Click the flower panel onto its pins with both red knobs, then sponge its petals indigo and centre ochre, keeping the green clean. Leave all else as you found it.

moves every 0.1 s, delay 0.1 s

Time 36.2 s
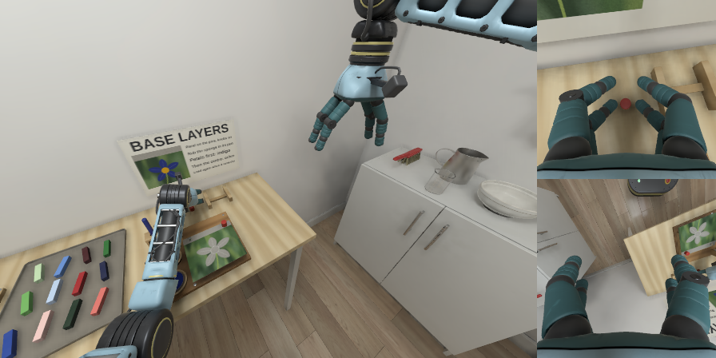C537 R540539340500600500401500484112t519434631i519566631m481566631r481434631e584505280 L420623381475570566593499536026t519521631i519479631m481479631r481521631e441606271

hold
hold
hold
hold
L500505499
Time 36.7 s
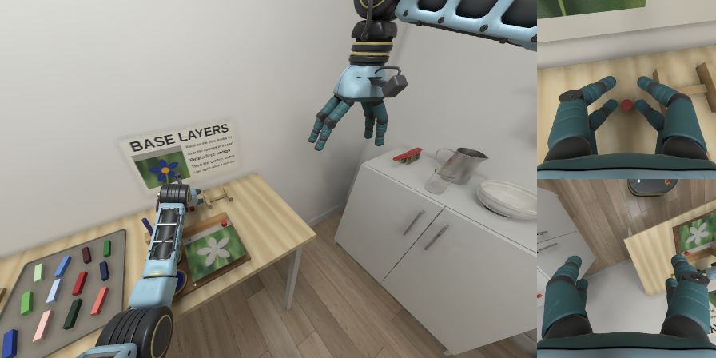C537 R540539340500600500401500484112t519434631i519566631m481566631r481434631e584505280 L419624381474571566593500537026t519521631i519479631m481479631r481521631e440605271

L500510500
L500514500
L500514500
L500510499
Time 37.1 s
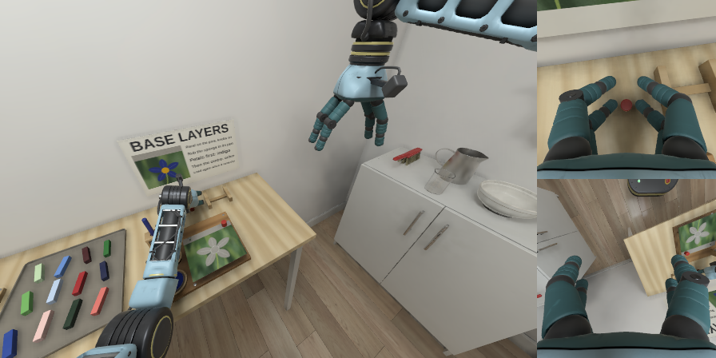C537 R540539340500600500401500484112t519434631i519566631m481566631r481434631e584505280 L420626382474571566593500537026t519521631i519479631m481479631r481521631e440606271

hold
hold
hold
L500499499
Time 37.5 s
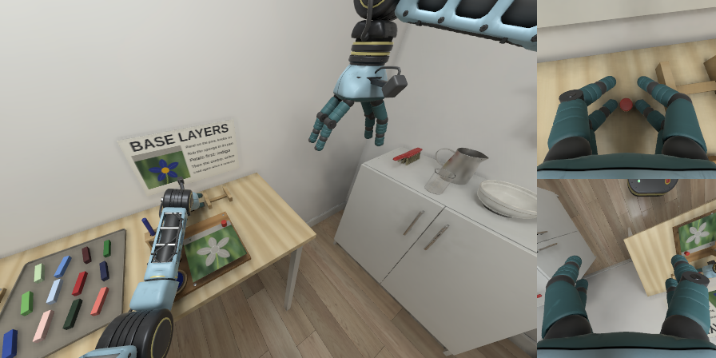C537 R540539340500600500401500484112t519434631i519566631m481566631r481434631e584505280 L420629382474571566593500537026t519521631i519479631m481479631r481521631e440606271

hold
Lt500495500i500505500m500506500r500495500
hold
Lt500495500i500505500r500494500
Lt500496499i500506498m500506498r500494498
Lt500490496i500515494m500515494r500484494
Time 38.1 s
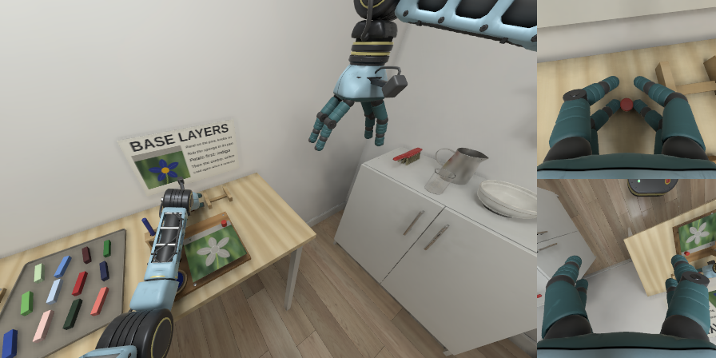C537 R540539340500600500401500484112t519434631i519566631m481566631r481434631e584505280 L420629382474571566593500537017t519516631i519483631m481484632r481517631e440606271

Lt500485493i500523489m500524488r500476488
Lt500489495i500518492m500522490r500478490
Lt500506503i500491504m500500501r500500501
Lr500500501
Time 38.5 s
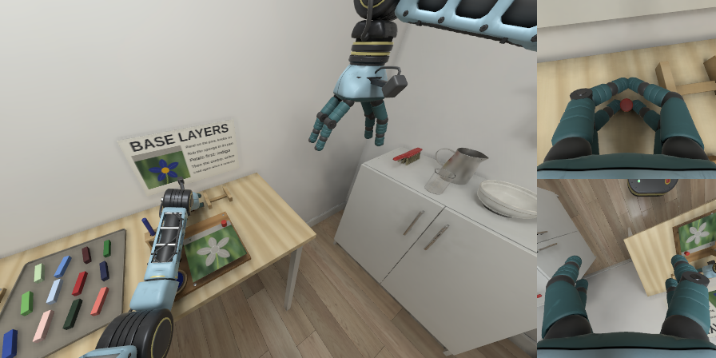C537 R540539340500600500401500484112t519434631i519566631m481566631r481434631e584505280 L420629382474571566593500537000t519508627i519496626m481485631r481515631e440606271

hold
L501495498
L502487497m500502499r500498499
L508478493r500497499
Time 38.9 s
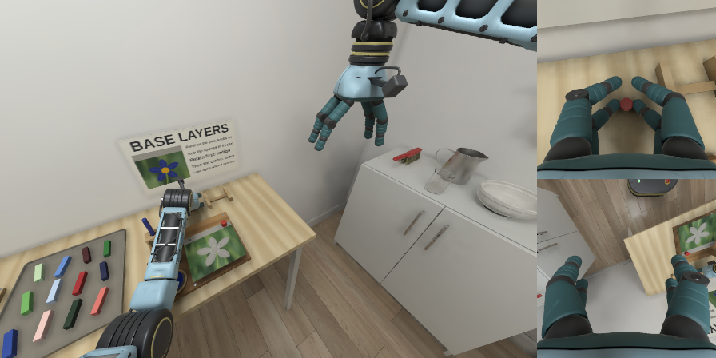C537 R540539340500600500401500484112t519434631i519566631m481566631r481434631e584505280 L420628382474571566593500537012t519514631i519486631m481484632r481516632e440606271

L517471486500501500500m500503498e506504496
L527467477r500497499e510508491
L533466469500502500500m500504499r500496499
L534470460m500504499
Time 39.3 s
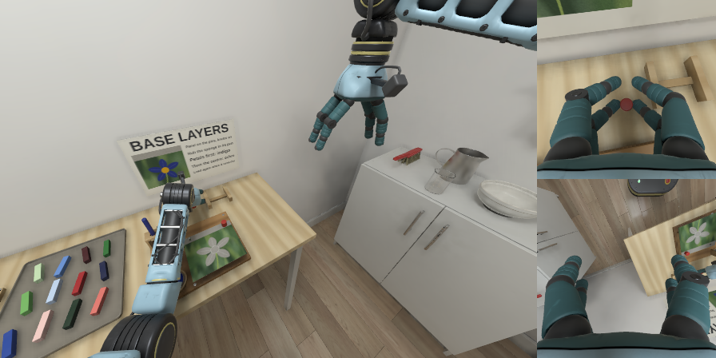C537 R540539340500600500401500484112t519434631i519566631m481566631r481434631e584505280 L426619377475571566593500536012t519514631i519486631m481484631r481516632e442607269

L531478452500502500500
L524487445e512521466
L516494440500501500500e496523461
L507498438500501500500m500505498r500495498e489523459
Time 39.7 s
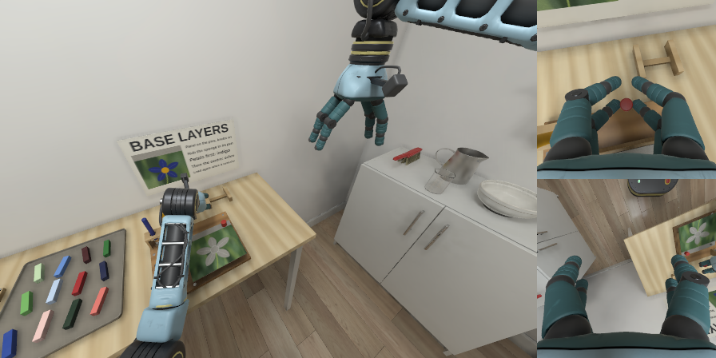C537 R540539340500600500401500484112t519434631i519566631m481566631r481434631e584505280 L435612361476570567594500534012t519514631i519486631m481484631r481516632e448613261

L498500439499501500500e487521458
L494503448
L493507463499501500500m500505499
L495508478r500495498
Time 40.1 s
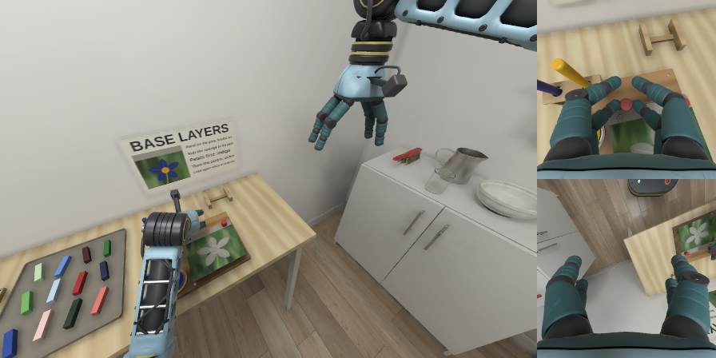C537 R540539340500600500401500484112t519434631i519566631m481566631r481434631e584505281 L436612343477570567595500533012t519514631i519486631m481484631r481516631e445620247

L497507489m500506499
L498503495r500494498
hold
hold
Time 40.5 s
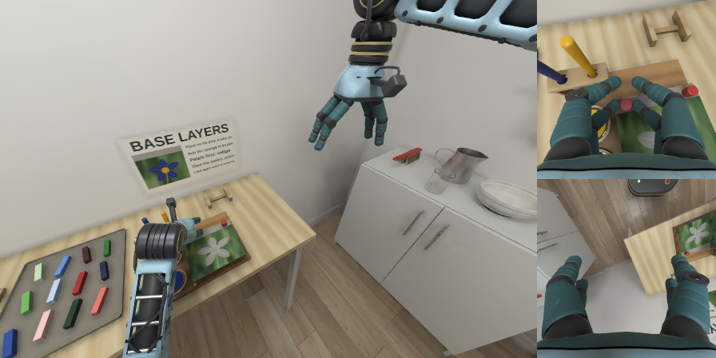C537 R540539340500600500401500484112t519434631i519566631m481566631r481434631e584505281 L435614339477570567595500532012t519514631i519486631m481484632r481515631e444622242

hold
L500501500m500507497
L500503500
L500505500r500493498
L500506500
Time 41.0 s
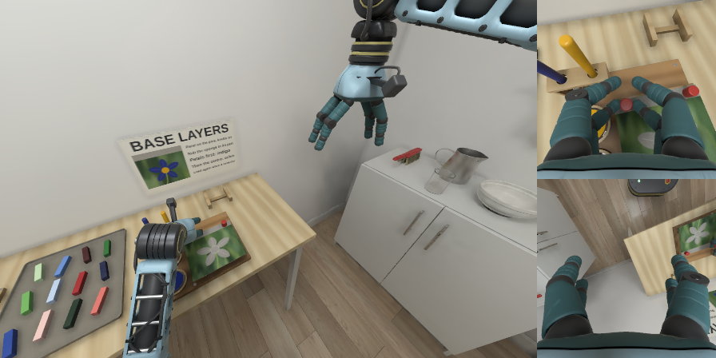C537 R540539340500600500401500484112t519434631i519566631m481566631r481434631e584505281 L435614339477570567595500532012t519514631i519486631m481485631r481516631e444622242

L499507499
L499507499
L499507499m500507497
L500505499r500492498
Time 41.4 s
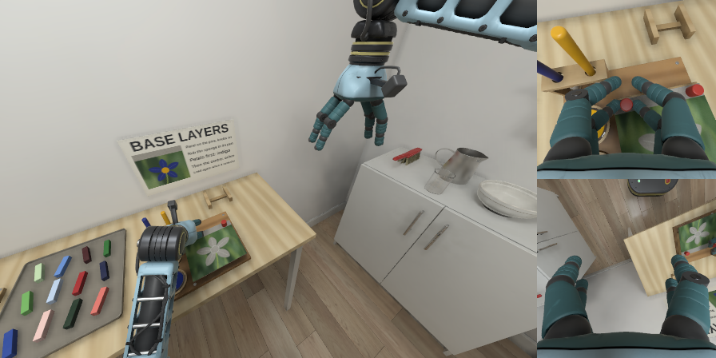C537 R540539340500600500401500484112t519434631i519566631m481566631r481434631e584505281 L435617340477571567595500532012t519514631i519486631m481485631r481516631e444622240

L500503499m500508498
hold
hold
hold
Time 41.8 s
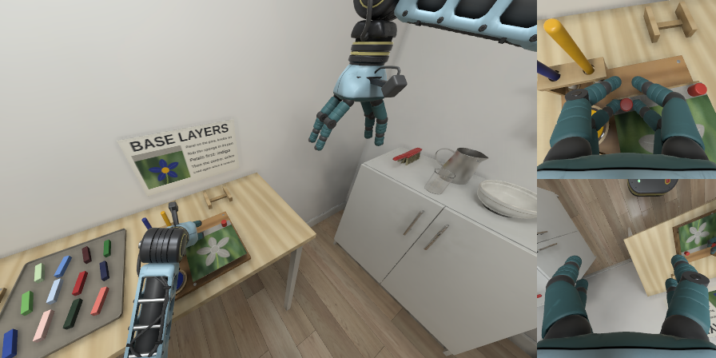C537 R540539340500600500401500484112t519434631i519566631m481566631r481434631e584505281 L435618340477570567595500532012t519514631i519486631m481485631r481515632e444623240

Lt500507500i500493500m500501498r500498498
Lm500500498r500500498
Lm500499498
Lm500499498r500501498
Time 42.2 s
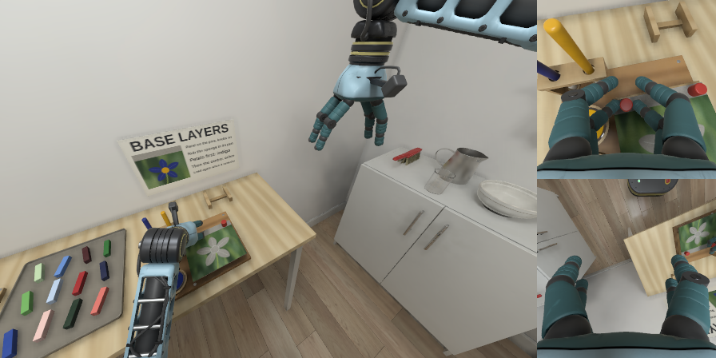C537 R540539340500600500401500484112t519434631i519566631m481566631r481434631e584505281 L435618340477570567595500532023t519520631i519480631m481484631r481516631e444623240

Lm500498499r500502499
hold
L500499499m500497501r500503501
L500495499r500503501
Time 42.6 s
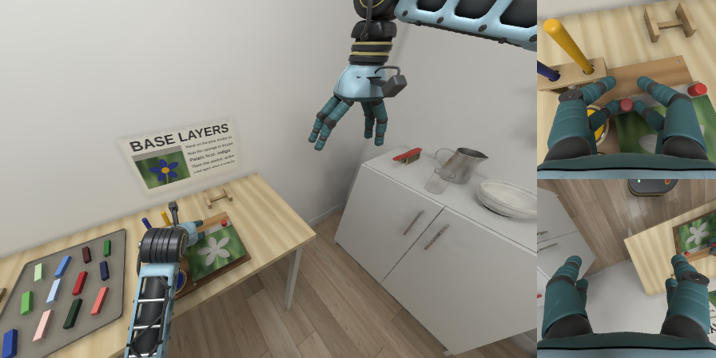C537 R540539340500600500401500484112t519434631i519566631m481566631r481434631e584505281 L435618340477570567595500532026t519521631i519479631m481482629r481518630e444623240

L500490499m500497501
L500485499m500498501r500502501
L499484499
L499489499
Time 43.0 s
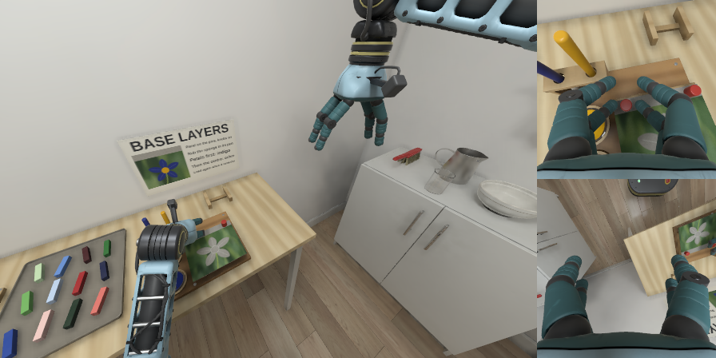C537 R540539340500600500401500484112t519434631i519566631m481566631r481434631e584505281 L435615340477570567595500532026t519521631i519479631m481479631r481521631e444622241

hold
hold
hold
L500500499t500498500i500502500m500502500r500498500
L501500499t500496500i500504500m500505500r500495500
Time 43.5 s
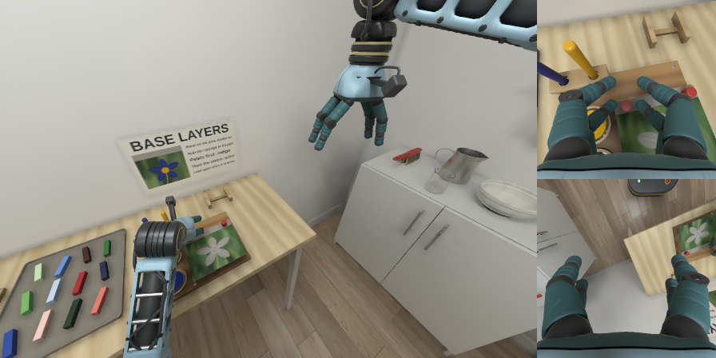C537 R540539340500600500401500484112t519434631i519566631m481566631r481434631e584505281 L435613340477570567595500532026t519521631i519479631m481479631r481521631e444622243

Lt500496500
Lt500496500i500504500m500505500r500495500
Lt500496500i500504500m500505500r500495500
L499500499t500496500i500504500m500505500r500495500
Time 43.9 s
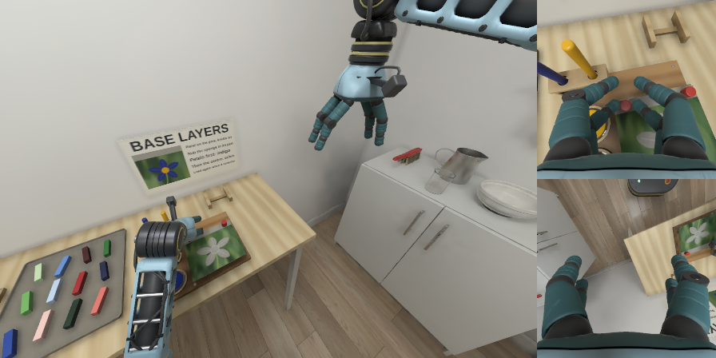C537 R540539340500600500401500484112t519434631i519566631m481566631r481434631e584505281 L435613340477570567595500532017t519516631i519483631m481484631r481516631e444622243

L499502499t500496500i500504500m500505500r500495500
L499504499t500496500i500504500m500505500r500495500
L500506499t500496500i500504500m500505500r500495500
L500507499t500496500i500504500m500505500r500495500
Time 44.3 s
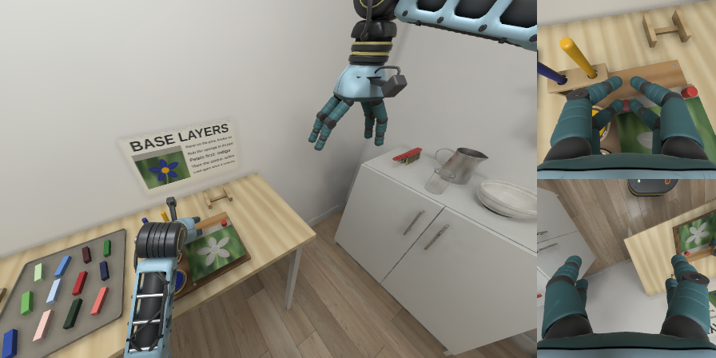C537 R540539340500600500401500484112t519434631i519566631m481566631r481434631e584505281 L435614340477571567595500532008t519512631i519487631m481489631r481511631e444622242

L500509499t500495500i500504500m500505500r500495500
L500509499t500495500i500504500m500502500r500495500
L500511499t500496500i500504500m500499500r500496500
L499513500t500498499i500504499m500505498r500495498
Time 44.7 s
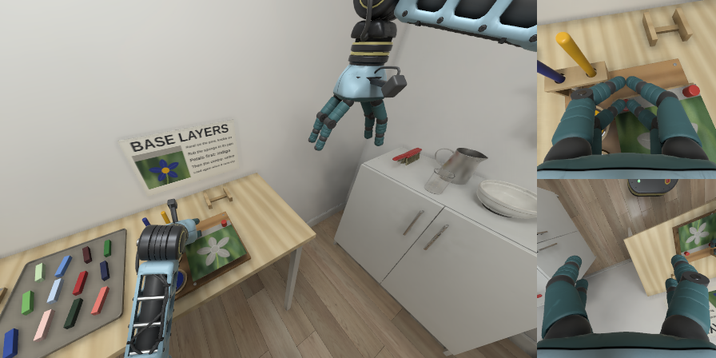C537 R540539340500600500401500484112t519434631i519566631m481566631r481434631e584505281 L435615340477570568595500532000t519506631i519491631m481491632r481507632e444622242

Lt500490494i500517491m500520490r500482490
Lt500481488i500530480m500533479r500469479
L499507500t500486492i500523486m500527485r500475485e496501499
L499501500t500493496i500513493m500519491r500483491
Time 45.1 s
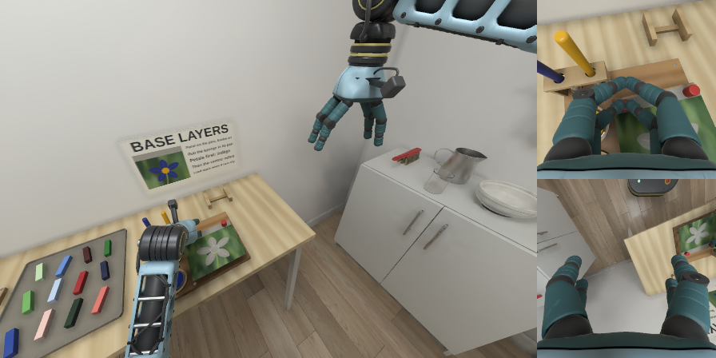C537 R540539341500600500401500484112t519434631i519566631m481566631r481434631e583505282 L435616340477570568595500532000t519504630i519494630m481491631r481506631e444623242

L499495500t500501500i500502498m500509497r500493497
L499491499t500502500i500500499m500507498r500495498
L499490499i500500499
hold
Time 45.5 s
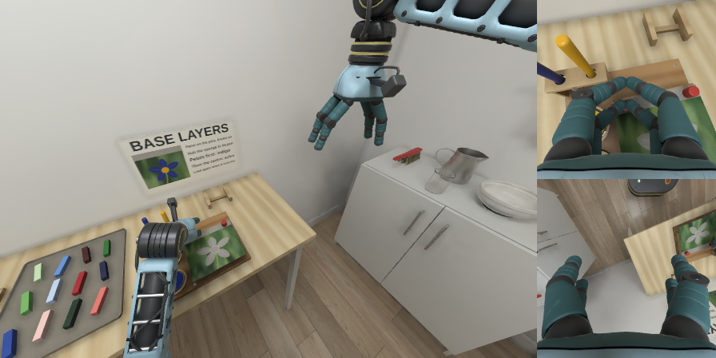C537 R540539340500600500401500484112t519434631i519566631m481566631r481434631e584505281 L435614340477571567595500532000t519507630i519493630m481493631r481506631e444622242

Lt500495498i500508496m500511495r500489495
Lt500485491i500523485m500526483r500474483
Lt500476484i500534473m500537470r500463469
Lt500481488i500528480m500532477r500469476
